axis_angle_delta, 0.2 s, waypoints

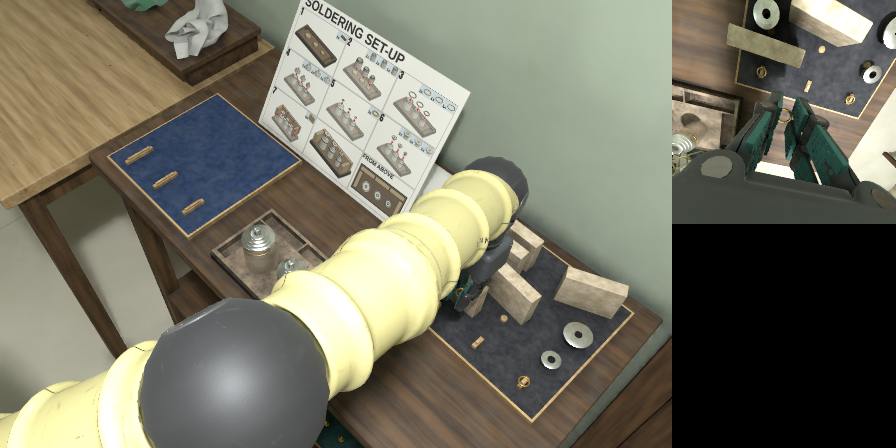R 721 -542 153, 1 0 -100, -19 -98 0, 14. Camera 198 -687 977, 49 36 -79, 60 -80 0

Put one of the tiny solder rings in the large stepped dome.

position: -1.0 4.2 0.2; rotation: 0.71 0.70 0.11 0.3; gripper: 1.2
